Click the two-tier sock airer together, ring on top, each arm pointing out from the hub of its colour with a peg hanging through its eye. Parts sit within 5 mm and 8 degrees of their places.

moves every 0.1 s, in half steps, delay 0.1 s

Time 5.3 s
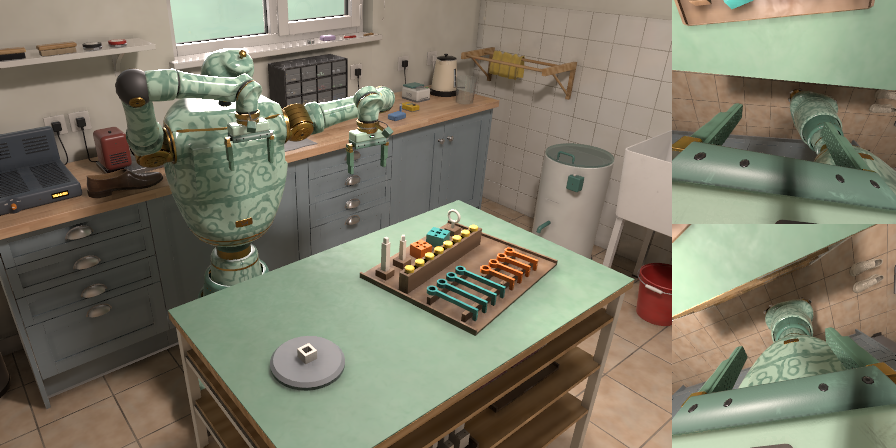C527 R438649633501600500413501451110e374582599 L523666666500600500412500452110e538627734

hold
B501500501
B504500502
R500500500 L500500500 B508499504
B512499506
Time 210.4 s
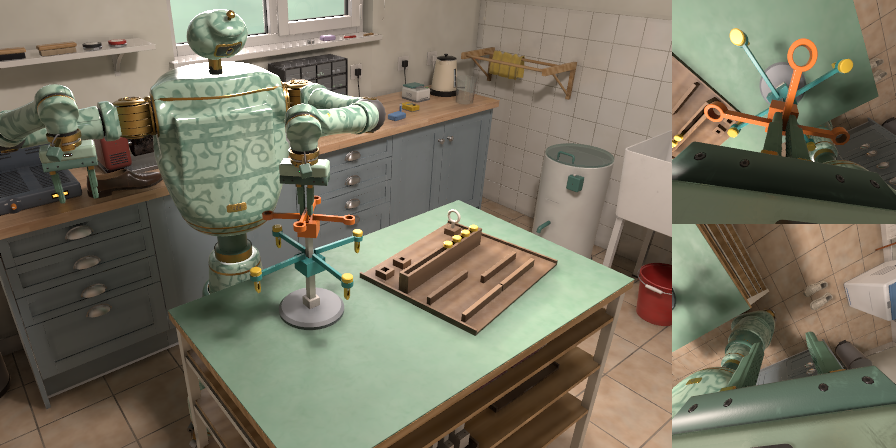C527 R352633543500600501408500461060e296605580 L483647551501600500401501514007e521604611

L500510500
L500512500
L500508502
L500502502
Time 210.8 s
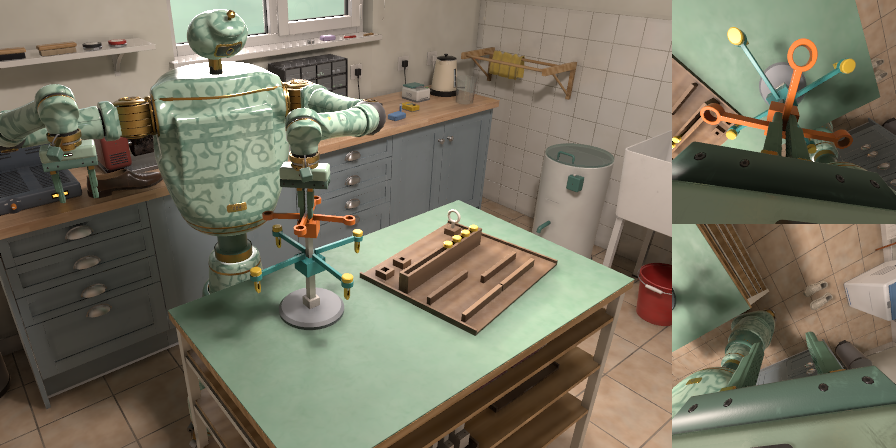C527 R352633543500600501408500461060e296605580 L483649551500600500401501514007e521606611

hold
hold
L500510500
L500518500
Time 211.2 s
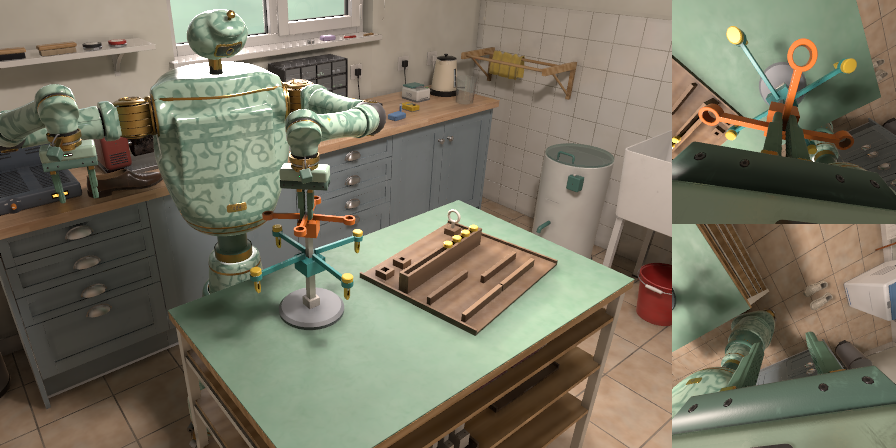C527 R353633543500600501408500461060e296605580 L483650551501600500401501514007e521606611

L500518500
L500512502500500500517
L500506502
hold
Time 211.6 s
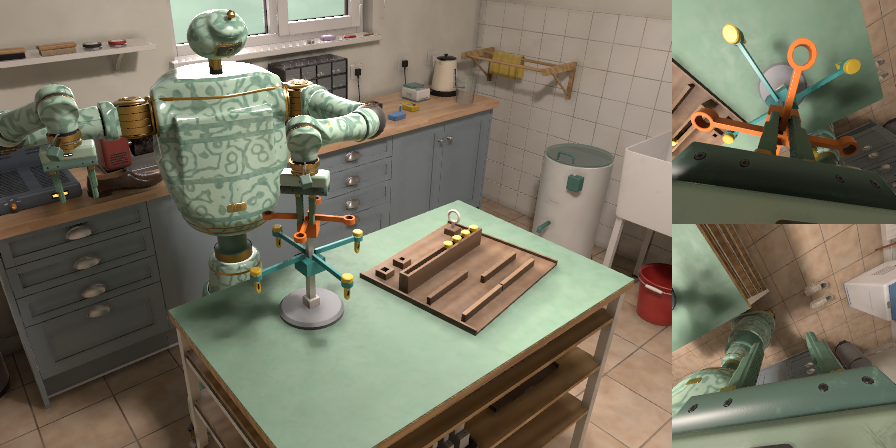C527 R352633543500600501408500461060e296605580 L483653551500600500401500514024e521608611

hold
L502502500
L502488500
L504472503
L511454508
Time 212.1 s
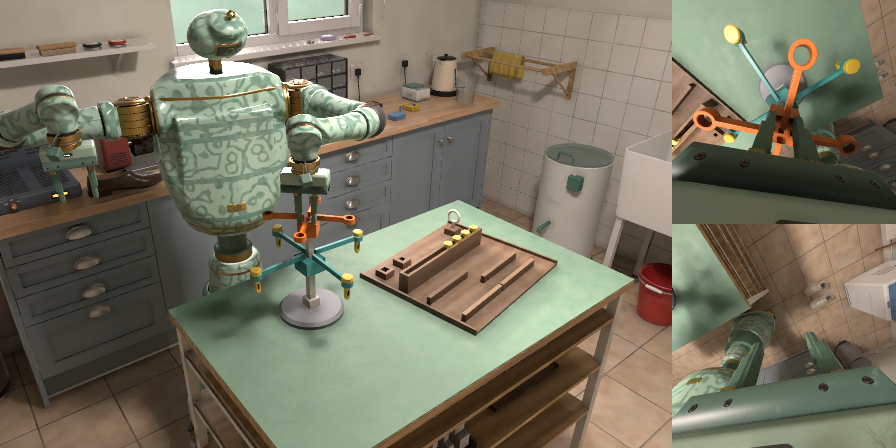C527 R353633543500600501408500461060e296605580 L483652551501600500401501514024e521608611

L525446518500500500513e515472515
L554462534500502500500
L581492550
L598518559502504500500
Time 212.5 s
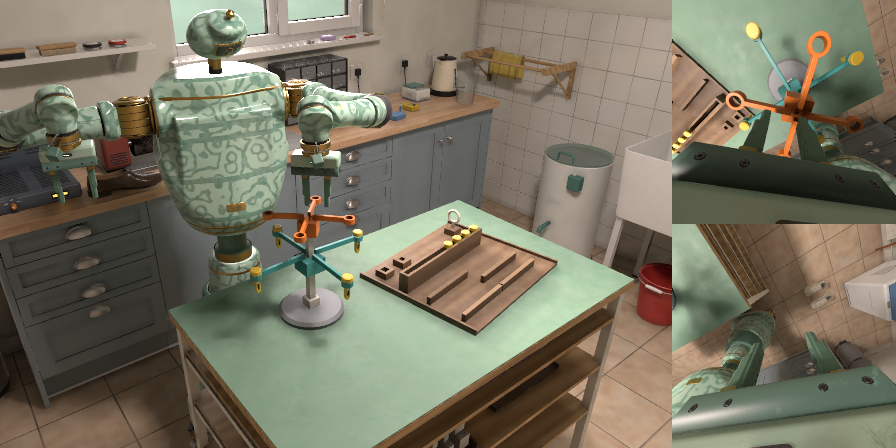C527 R352633543500600501408500461060e296605580 L492643557501600499401501514037e526603616

L603536563502504500500
L603542565e556540585
L601544564500502500500e546542583
L601546564500504500500
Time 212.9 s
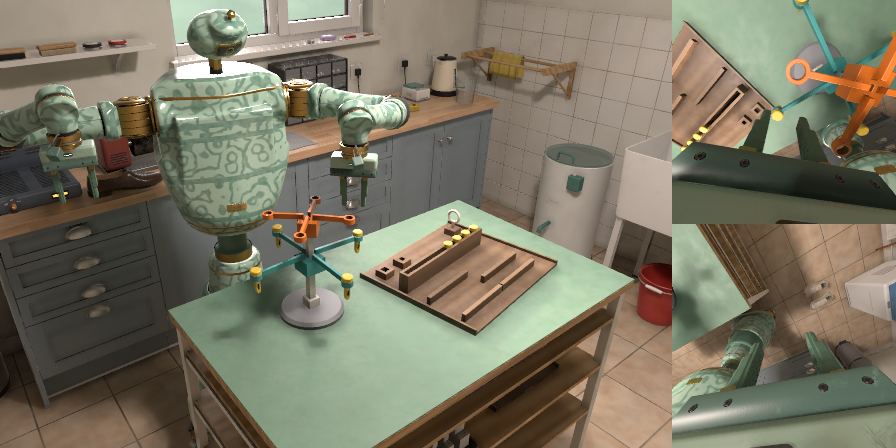C527 R353633543500600501408500461060e296605580 L514651571500600500401500517037e540609633

L603546565502504500500
L603544563
L601544562500502498500
L599544562500504498500
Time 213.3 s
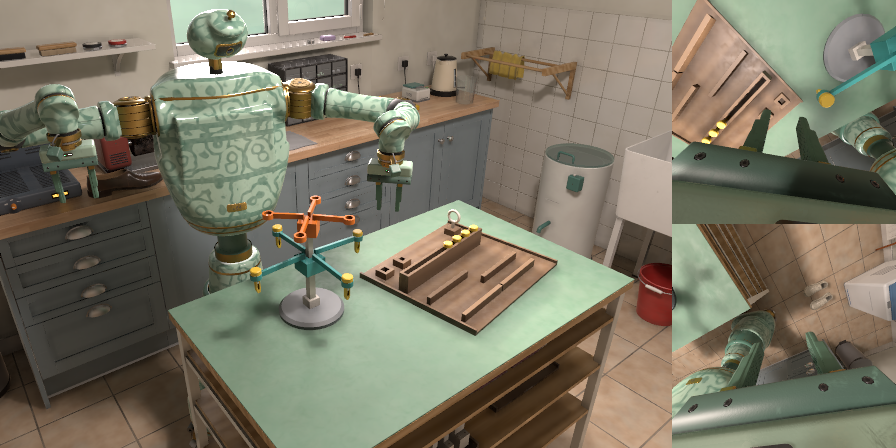C527 R353633543500600501408500461060e296605580 L537661585500600500402500519037e547616653

L601546564
L601548562500502500500
L598550559500504498500
L596556559500504498500
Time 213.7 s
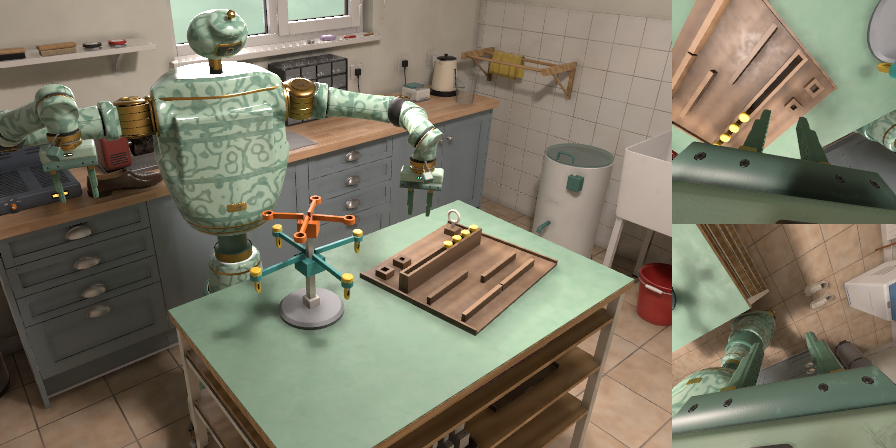C527 R353633543500600501408500461060e296605580 L557670597499600500402499521037e549619668

L590564558
L580576549498502498500
L563584540
L536574524
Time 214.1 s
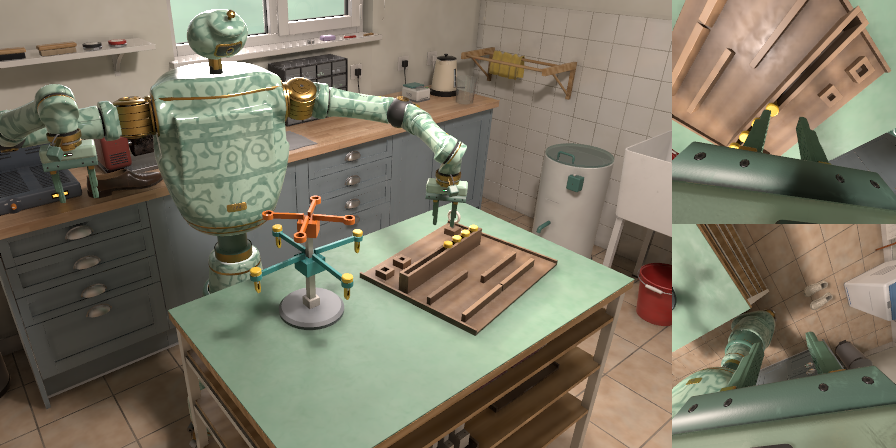C527 R353633543500600501408500461060e296605580 L578687611500600501403500524037e549621675

L514556509
L502536500
L498520498
L498510500500500500500
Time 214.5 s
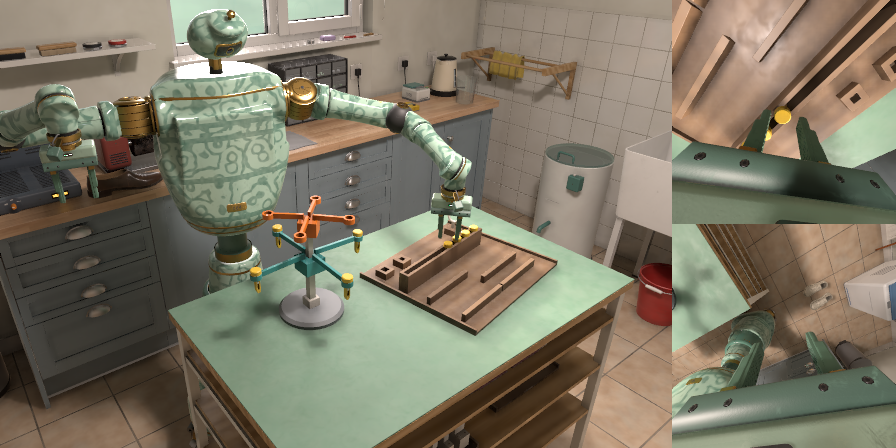C527 R353633543500600501408500461060e296605580 L582698613500600500403500524037e548625674

L500506500
hold
hold
hold
L503508507
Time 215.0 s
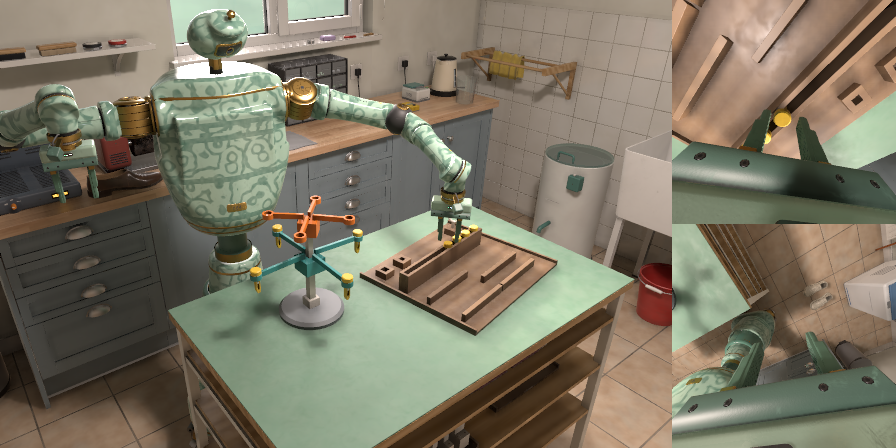C527 R353633543500600501408500461060e296605580 L582699612500600500403500524037e548626673

L503516513
L504524509
L501526504
L500518502
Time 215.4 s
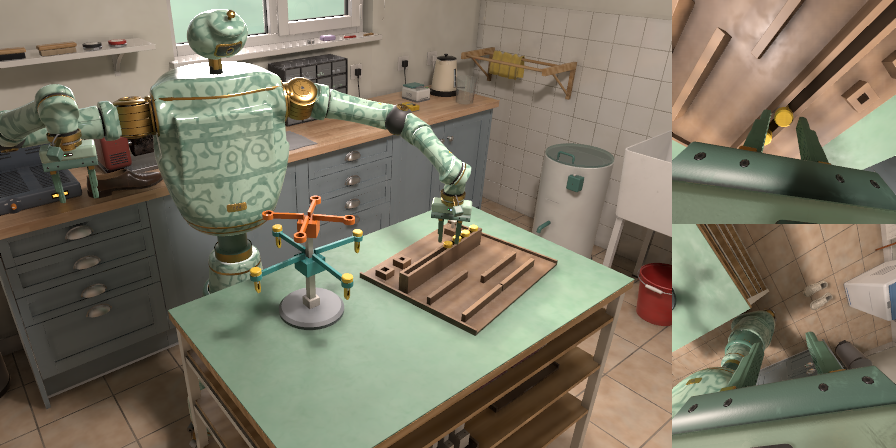C527 R353633543500600501408500461060e296605580 L583702614500600500403500524037e547627673

L500506500500500500463
hold
hold
hold
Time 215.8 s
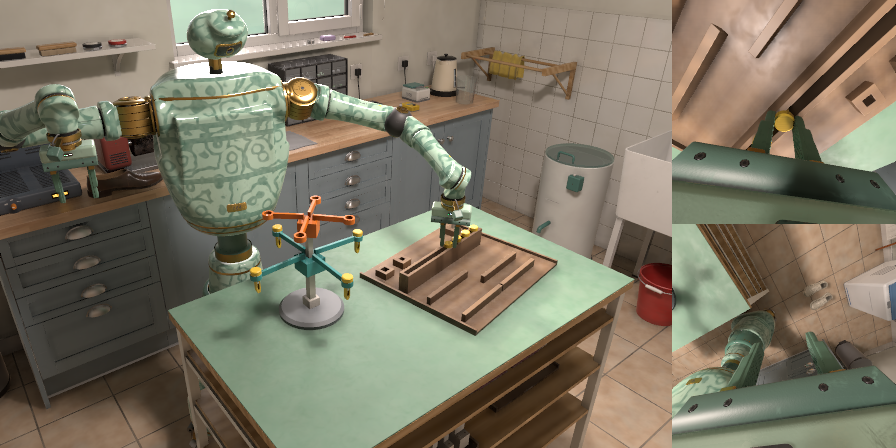C527 R353633543500600501408500461060e296605580 L583705614500600501403500524025e547628673

L500498500
L500484502
L500468502
L500450500
L498438500
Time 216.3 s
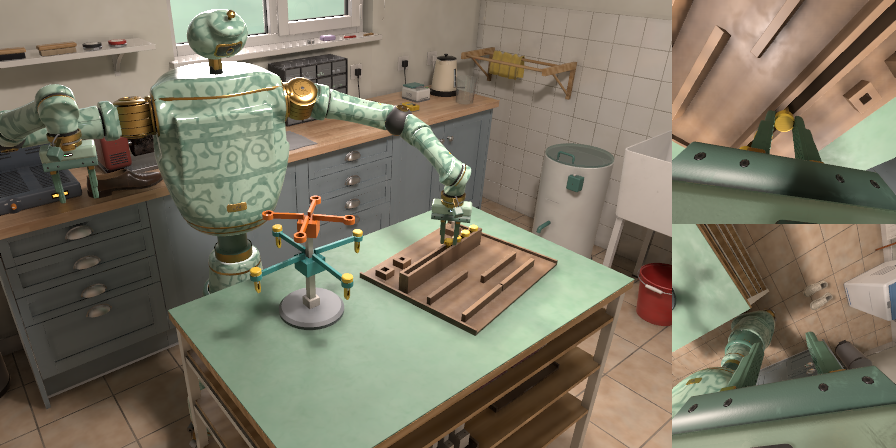C527 R353633543500600501408500461060e296605580 L583702614500600500403500524025e548627674

L496430499
L493424496
L468416485500502500500
L442410476
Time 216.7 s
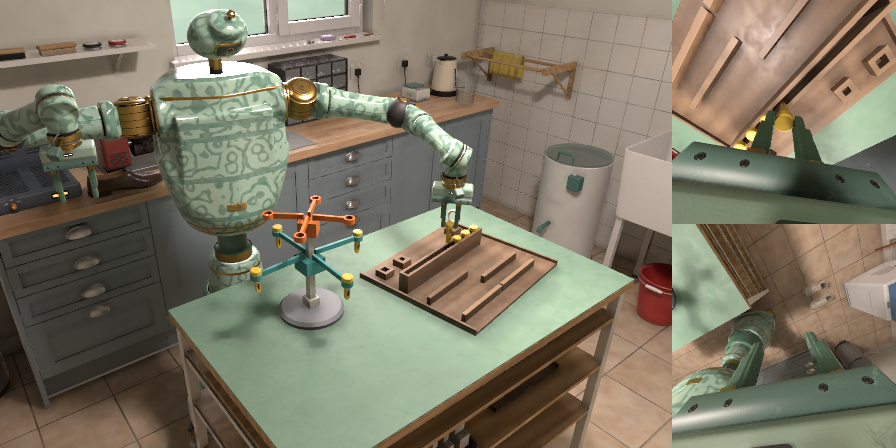C527 R353633543500600501408500461060e296605580 L582689614501600500403501524025e548621677

L419418467502504500500
L404428459502504502500
L399440454502504502500
L395446453502504502500
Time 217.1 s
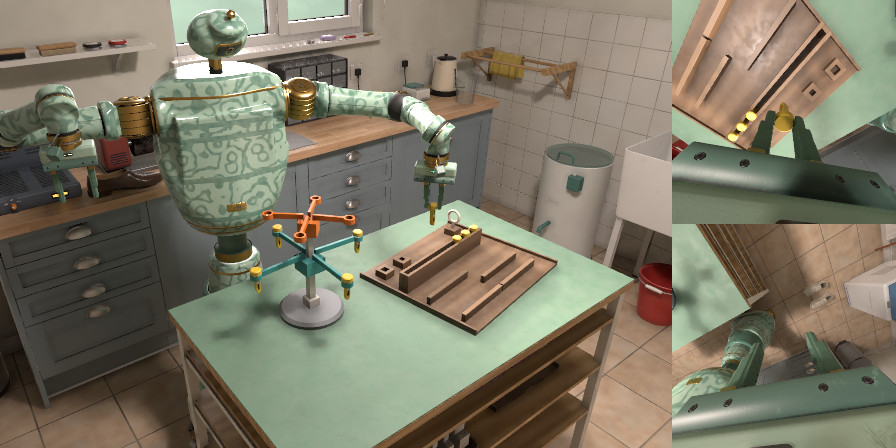C527 R352633543500600501408500461060e296605580 L568670608502600500403501526025e549617677

L391448453500504502500
L389446452500504502500
L389446454502504502500
L391448453502504502500
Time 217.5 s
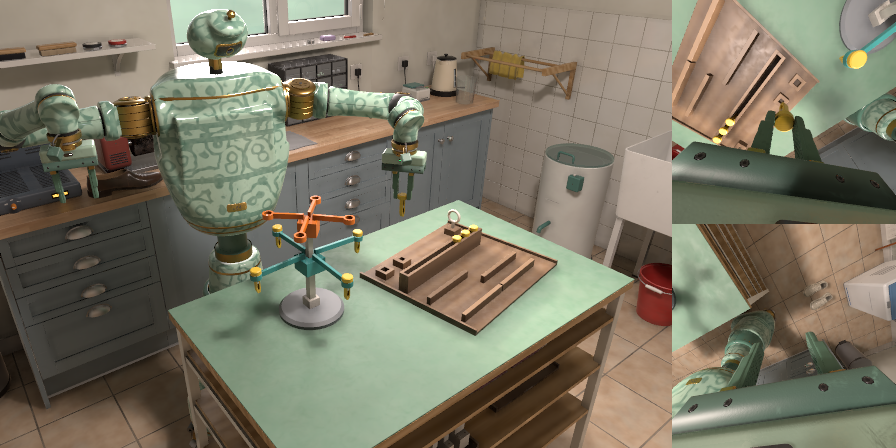C527 R353633543500600501408500461060e296605580 L542657596501600500404501529025e549616666

L391446453500504502500
L391446455500504500500
L389446454500504500500
L391446455500504502500
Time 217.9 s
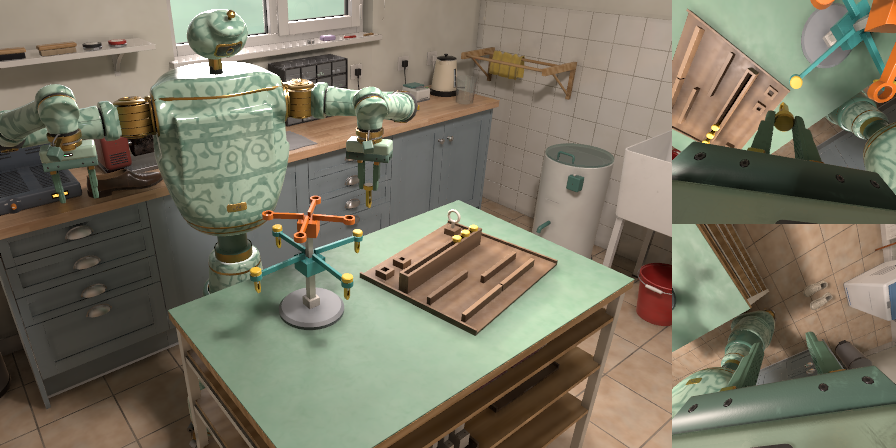C527 R353633543500600501408500461060e296605580 L519645586501600500405501532025e546609649

L393448455500504502500
L393448455500504502500
L393448455500504502500
L391450455500504502500e431454422
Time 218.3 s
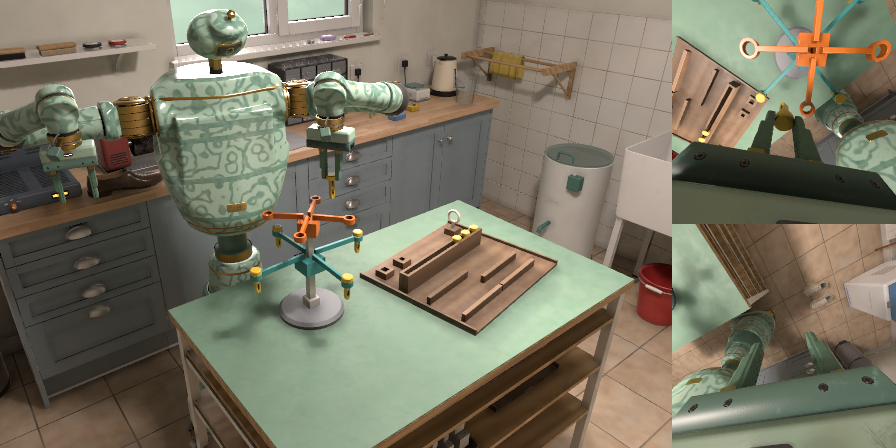C527 R353633543500600501408500461060e296605580 L495634576501600500406501534025e537598630

L389458452500504500500e422464424
L389468452498506500500e417472429
L402492459
L423516467498502502500
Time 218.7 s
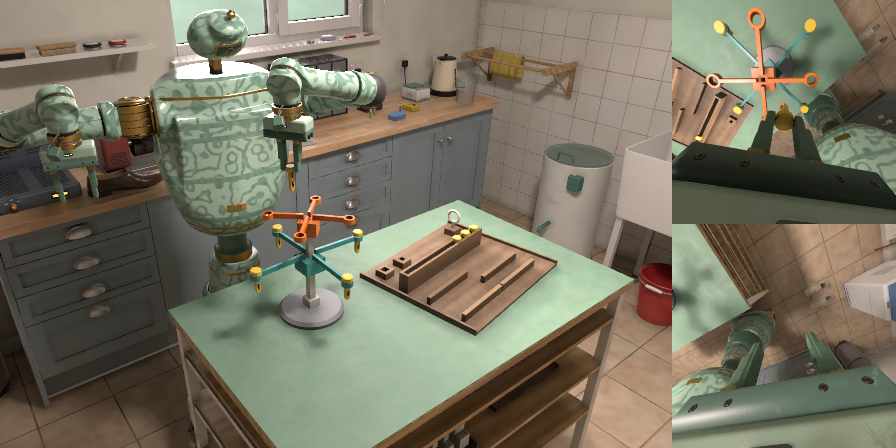C527 R353633543500600501408500461060e296605580 L471624565501600501407501538025e519588613

L453536480
L479546492
L494536499
L500520500500502502500
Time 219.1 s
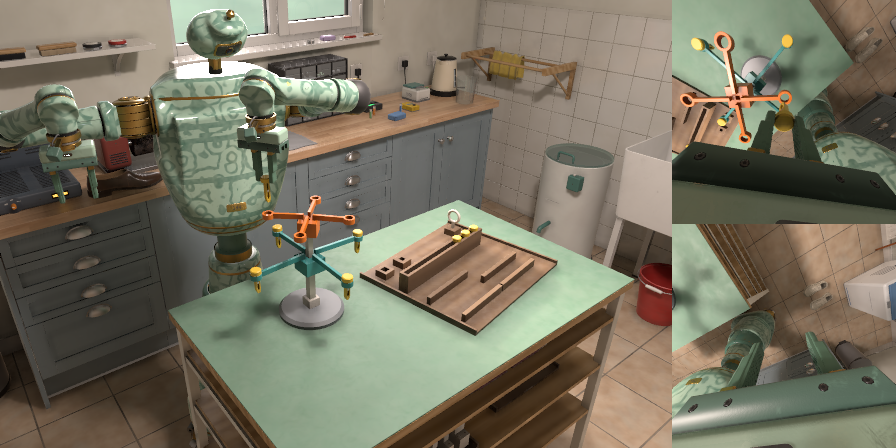C527 R352633543500600501408500461060e296605580 L459631560501600500408501538025e511592606

L502510500
L500506500
L500504500
hold
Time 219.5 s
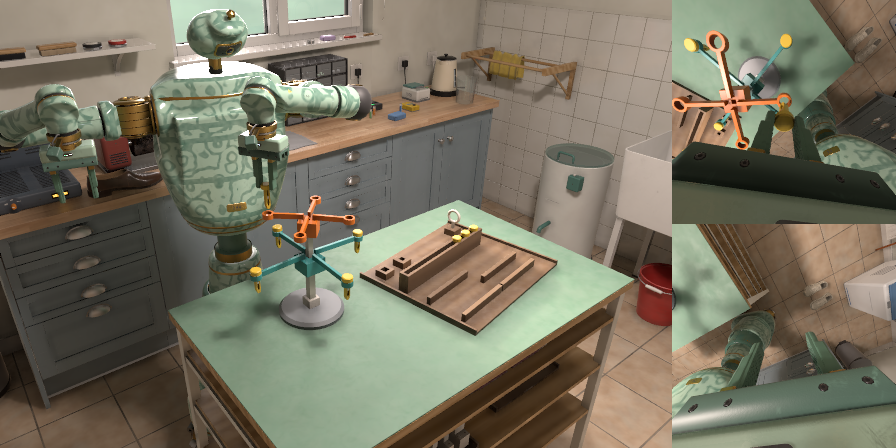C527 R352633543500600501408500461060e296605580 L459634560500600500408500539025e512594606

hold
hold
L500504502
L500510500
L500516500
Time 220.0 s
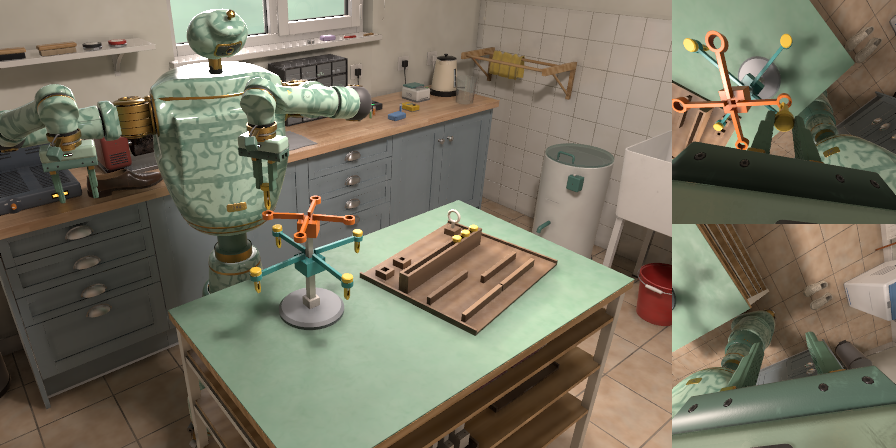C527 R352633543500600501408500461060e296605580 L459635560500600500408500539025e512595606

L500524502e503526496
L500534502
L500544500
L500544500
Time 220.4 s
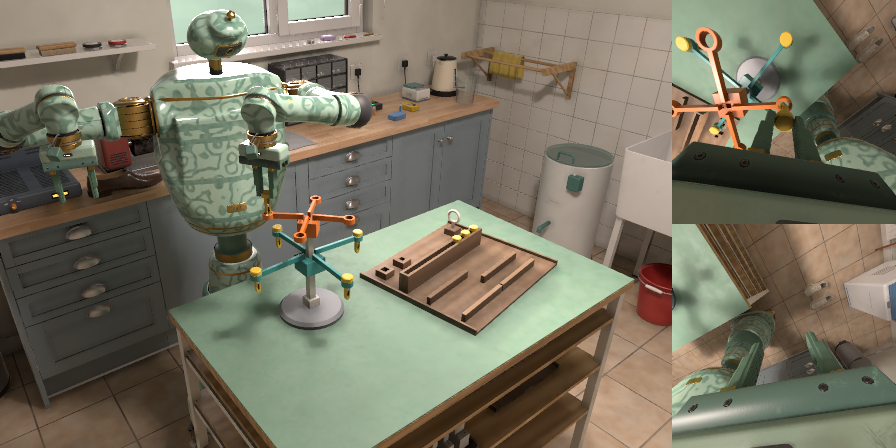C527 R352633543500600501408500461060e296605580 L459640560500600500408500539025e512600605

L500540502
L502528502
L502516500500500500512
L500506500
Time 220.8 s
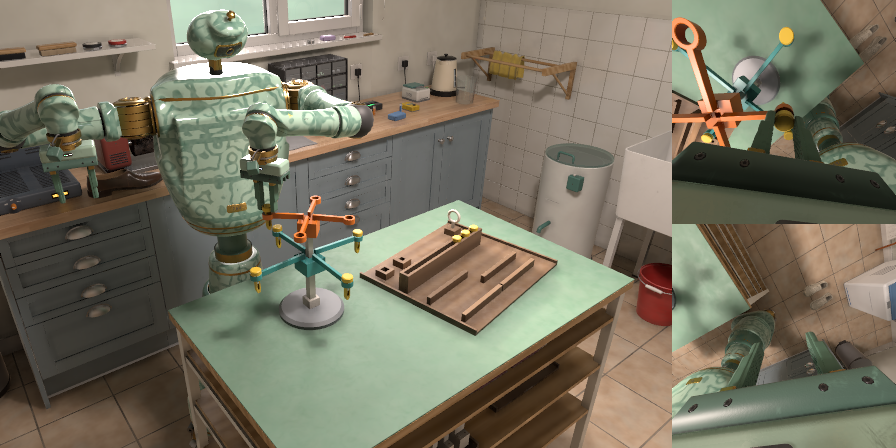C527 R352633543500600501408500461060e296605580 L459649560500600500408500539025e513606605

hold
L500500502
L500498502
L500484500
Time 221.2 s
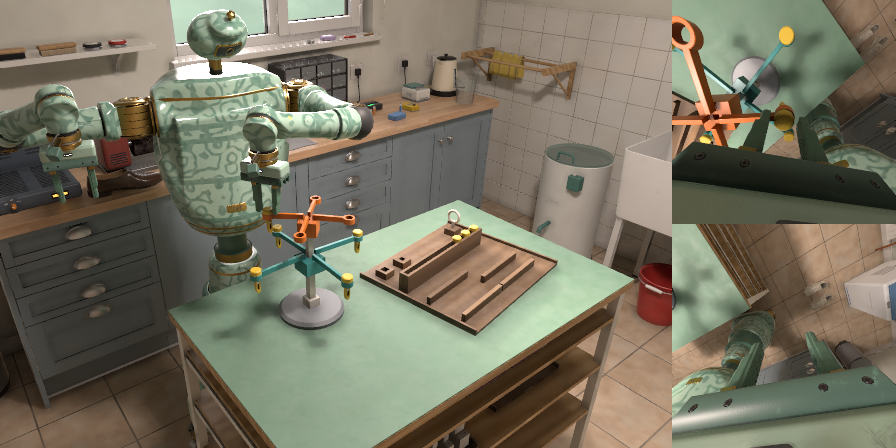C527 R352633543500600501408500461060e296605580 L459650560501600500408500539037e513607605

L504466501
L515446505500502500500
L531434509500504500500e517464516
L562452517500510500500
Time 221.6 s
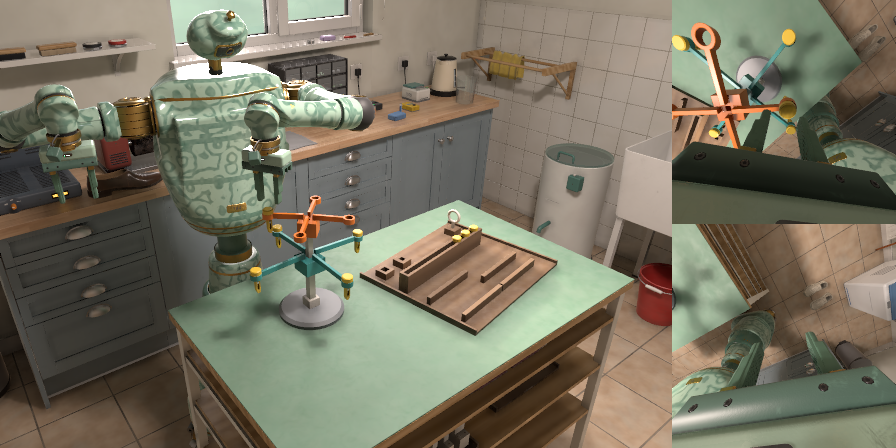C527 R352633543500600501408500461060e296605580 L461641560501600500408501540037e514601606

L593480524500516500500
L611512527500520500500
L617534529500522500500
L618544533502520500500e562556566
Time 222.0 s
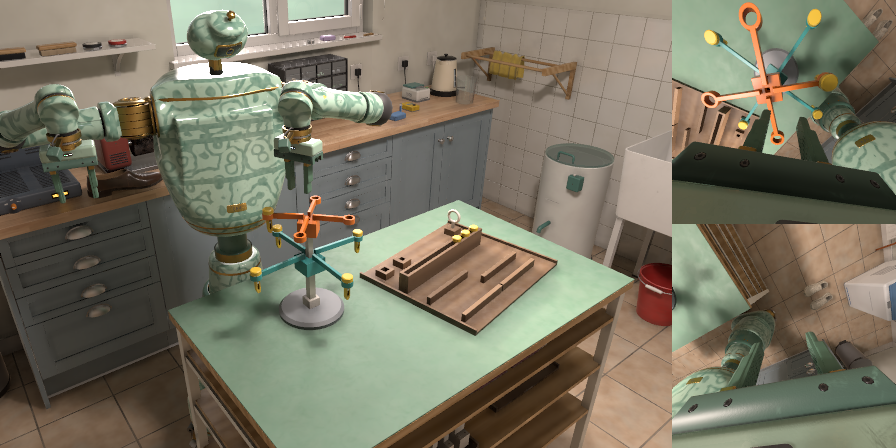C527 R353633543500600501408500461060e296605580 L482639565500600499414500551037e526601616

L615546534502520498500e555558571
L617550539500522498500e549554576
L614550542500522500500e543550578
L611548544500520500500e535546579
